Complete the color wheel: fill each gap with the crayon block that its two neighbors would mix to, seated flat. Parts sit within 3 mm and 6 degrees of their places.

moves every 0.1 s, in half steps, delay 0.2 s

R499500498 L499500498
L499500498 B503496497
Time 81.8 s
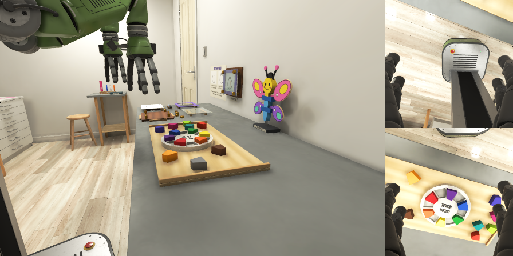C515 R458515411500600500446500584126t518426647i518574647m482574647r482426647e409475356 L417509468500600500554500416126t518574647i518426647m482426647r482574647e351472436

B509485488
B517470476
B523459468
B526454464
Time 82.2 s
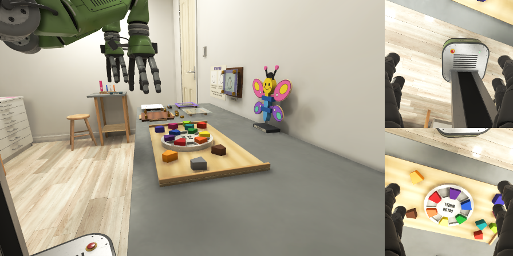C515 R461515408501600499448501586126t518426647i518574647m482574647r482426647e411475354 L421509466501600500552499414126t518574647i518426647m482426647r482574647e354472435

B525456466
B521464472
B512479484
hold
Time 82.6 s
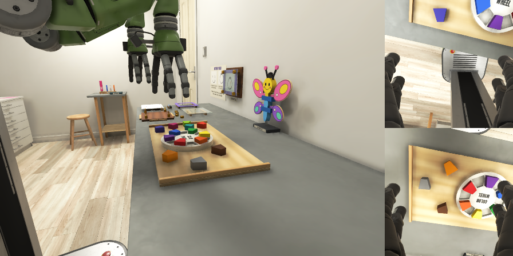C515 R484516386499600500457499590126t518426647i518574647m482574647r482426647e426475340 L450509447499600500543501410126t518574647i518426647m482426647r482574647e377472426

hold
hold
hold
hold
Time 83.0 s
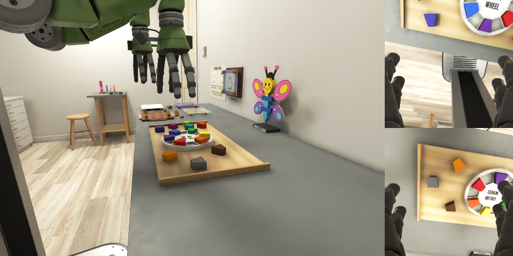C515 R485515383500600500458500591126t518426647i518574647m482574647r482426647e430475335 L452509445500600500541500409126t518574647i518426647m482426647r482574647e383472422

hold
hold
R497498500
hold
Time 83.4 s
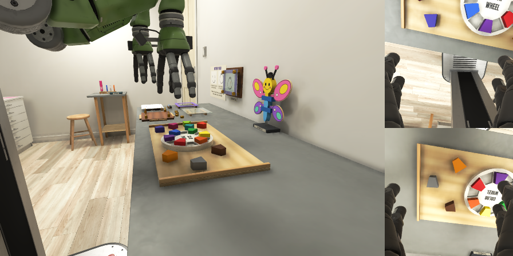C515 R486515383500600500459500591126t518426647i518574647m482574647r482426647e430475336 L453509445500600500541500409126t518574647i518426647m482426647r482574647e383472423

hold
R522498496500506500500 L511506509500498497500t500498500i500502500m500502500r500498500
R549500489500514500500 L529514516502498496500t500492500i500508500m500508500r500492500
R570500481500520500500 L550526528504496492500t500488500i500512500m500512500r500488500
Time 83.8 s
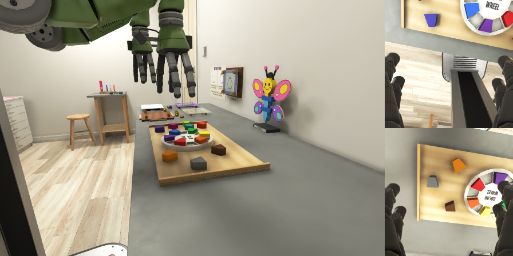C515 R486515383500600500459500591126t518426647i518574647m482574647r482426647e430475335 L452509445500600500541500409126t518574647i518426647m482426647r482574647e384472423

R577500476500522500500e544506522 L566534536506492488500t500489500i500511500m500511500r500489500e523522508
R584500469500524500500 L576540546507492485500t500491500i500511500m500511500r500489500
R586498462499526498500 L582544551508492484500t500494500i500511500m500511500r500489500
R589498452500526497500 L585544552510492483500t500496500i500511500m500511500r500489500
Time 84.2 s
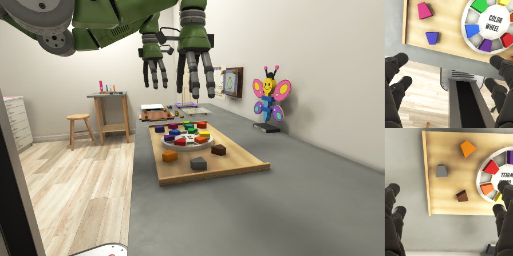C515 R501515379499600500472500596126t518426647i518574647m482574647r482426647e437475340 L464515451506600503545500411107t518561647i518438647m482438647r482562647e390476425

R591498445500526497500 L584544550511490482500t500495500i500511500m500511500r500489500
R590498437499528498500 L584544550510490483500t500493500i500511500m500511500r500489500
R587498429499528498500 L584546550510492483500t500492500i500511500m500511500r500489500
R582498423499526498500 L584546550511492482500t500492500i500505500m500505500r500495500
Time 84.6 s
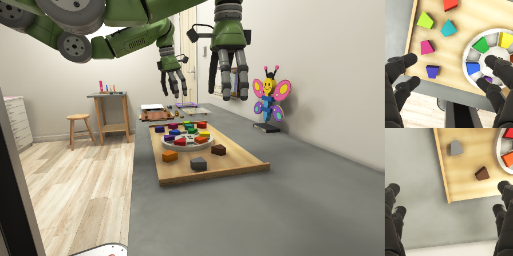C515 R520515369499600500491499600126t518426647i518574647m482574647r482426647e450474342 L482525462516598509551500414088t518555647i518451647m482451647r482549647e401482429

R576498422500526497500 L583548549513490483500t500492500i500505500m500505500r500495500
R568498420500524497500 L580550548513490483500t500491500
R561498421498522497500 L575556544510492483500t500500499i500507499m500507499r500493499
R552498425498520497500 L558564535510492483500t500488499i500522496m500522496r500478496
